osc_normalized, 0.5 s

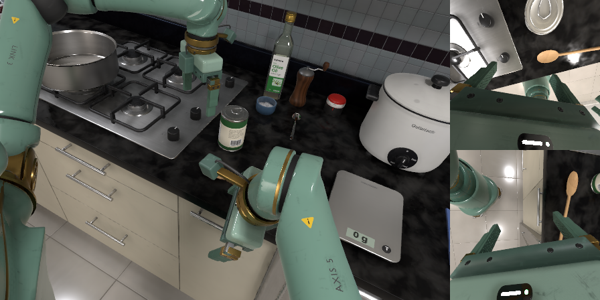R 460 108 1021, -15 40 -90, 52 81 27, 110. L 484 420 1076, -1 0 -100, 24 -97 0, 110. Camera 331 -151 1455, 29 68 -68, 95 -30 10

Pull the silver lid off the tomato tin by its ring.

[0.178, 0.239, -0.075, 0.298, 0.211, -0.423, -1.00, 0.487, 0.061, -0.038, -0.004, -0.001, 0.202, -1.00]
